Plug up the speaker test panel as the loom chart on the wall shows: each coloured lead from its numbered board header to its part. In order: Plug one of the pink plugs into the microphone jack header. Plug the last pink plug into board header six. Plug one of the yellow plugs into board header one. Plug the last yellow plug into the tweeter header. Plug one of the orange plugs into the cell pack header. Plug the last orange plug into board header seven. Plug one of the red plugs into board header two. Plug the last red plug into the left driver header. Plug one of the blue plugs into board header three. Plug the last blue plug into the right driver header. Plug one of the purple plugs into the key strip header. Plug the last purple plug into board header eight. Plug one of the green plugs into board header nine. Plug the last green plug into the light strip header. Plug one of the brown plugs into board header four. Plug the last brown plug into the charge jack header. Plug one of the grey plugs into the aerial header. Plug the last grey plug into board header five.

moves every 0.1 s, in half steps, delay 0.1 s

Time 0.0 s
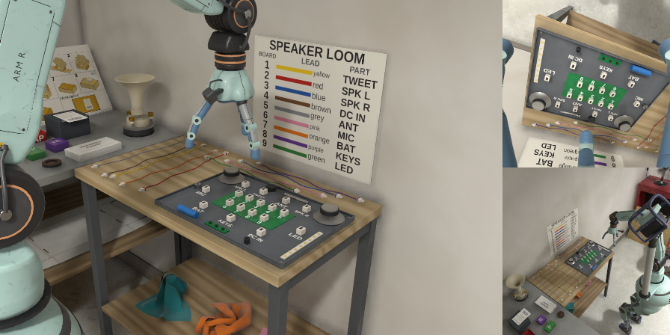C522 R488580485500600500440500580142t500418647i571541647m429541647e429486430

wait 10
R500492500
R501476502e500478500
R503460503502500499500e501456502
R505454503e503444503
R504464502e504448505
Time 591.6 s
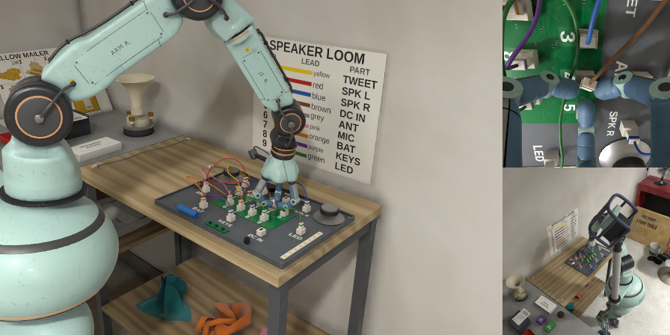C522 R516640532494600508595503532017t500483633i515509633m486508633e468509511

R497494508473512487500
R497496508474512488500
R495498507477510488500
R498500504486506493500
hold
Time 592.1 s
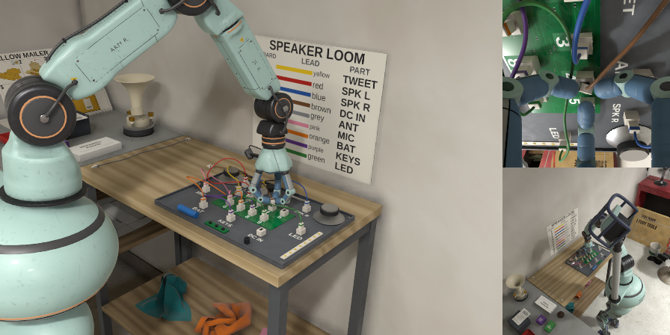C522 R515639534505599485598499522018t500483633i515509633m485508633e464509519

hold
hold
R502502499510508502500
R500502497520514504500
R500502494524516503500
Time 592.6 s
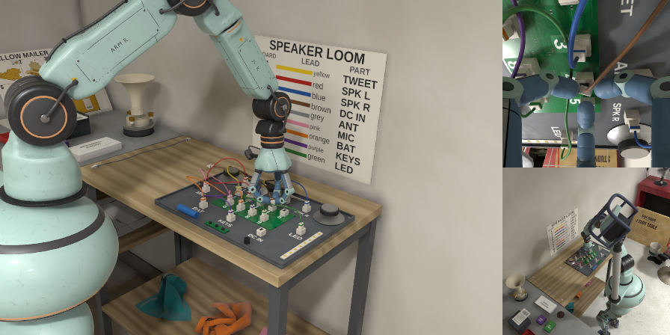C522 R515639534503599489598499517018t500483633i515509633m485508633e465509516

R500502497524516503500
R499500498522516504500
R499500498520514504500
R500500497511508501500
R502500499
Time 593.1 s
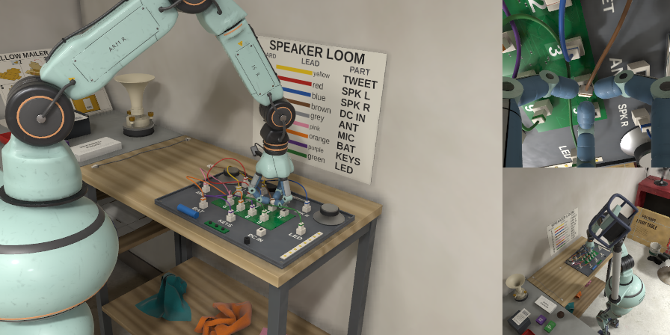C522 R515639534500600509600500503018t500483633i515509633m485508633e466507511

hold
hold
R500502500496504501500
R501504502489508502500
R501502502486510502500
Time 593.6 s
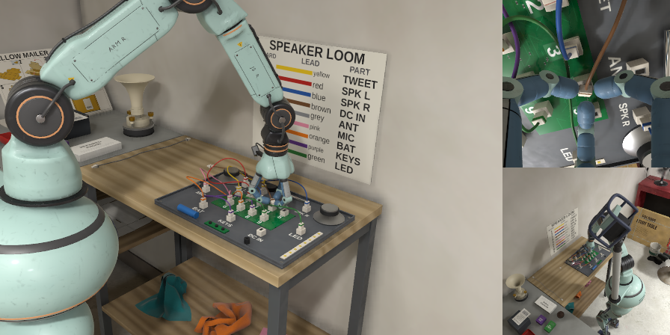C522 R515640533500600507600500501018t500483633i515509633m485508633e466508512

R498502501489510502500
R498500501493506501500
hold
hold
hold
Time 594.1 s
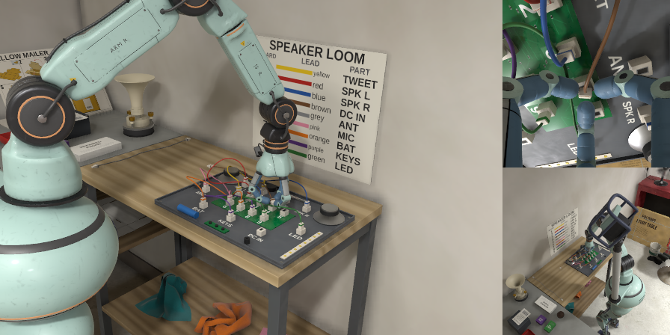C522 R515640534499600499600501495018t500483633i515509633m485508633e466509514

Rt500505500i496498500m504498500
R498500501
Rt500505500i496498500m504498500
Rt500501499i499499499m501499499
Rt500505496i494496495m505497496
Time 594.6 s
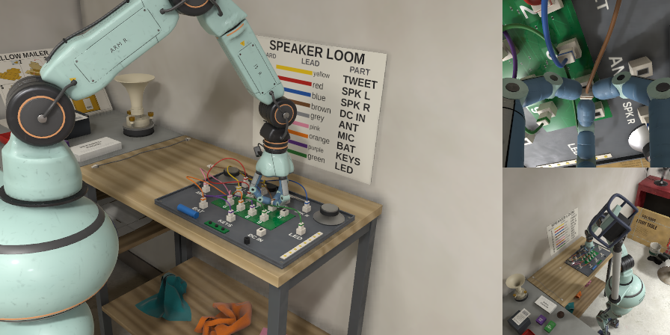C522 R515640534499600499600501495012t500487634i513508634m489507633e466509514

Rt500508494i489493492m510494493
Rt500507495i490493493m509495494
hold
Rm507496495
hold
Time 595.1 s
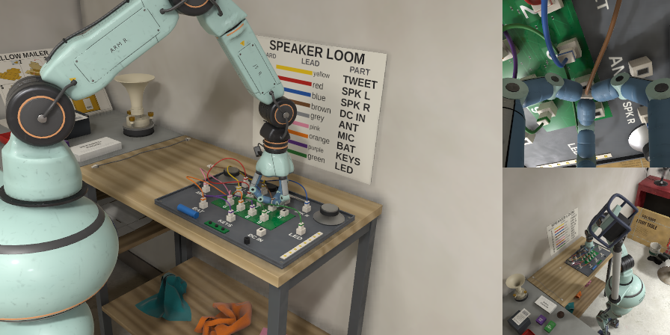C522 R515640534499600499600501495008t500488632i511508632m491506631e466509514

hold
R495494504507488502500t500505497i493495496m506496496
R490488506512474505500t500505498m505497497
R485490507516464510500t500504498i495496497m504497497
R484500512516460512500m504498497
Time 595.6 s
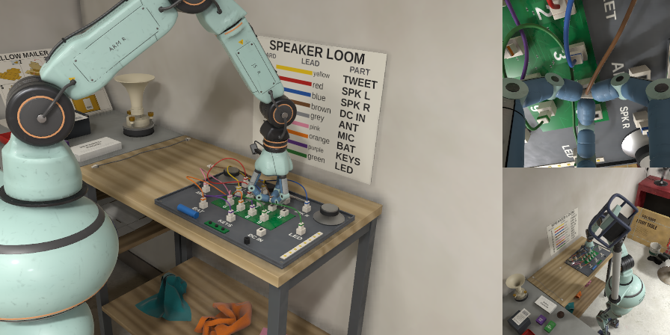C522 R512638535495600507599505512009t500488633i511508632m491506632e466507512

R489514509512468511500
R495520504508480506500
R500514497t500503498i496496498m503498498
R506502495500498500500
R506498495497498497500t500504498m503498498
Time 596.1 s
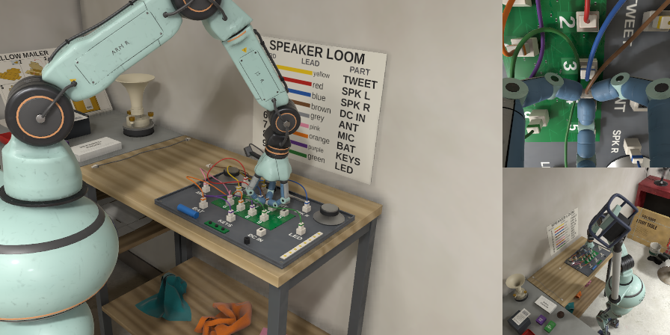C522 R511641536488599511595508529009t500487633i512508632m491505632e469511511

R506498495497500497500
R506496495497500497500t500504498
R505496496496500495500m501500499
R505498496496500495500t500503499i497496498m499501501
R505498496496500495500
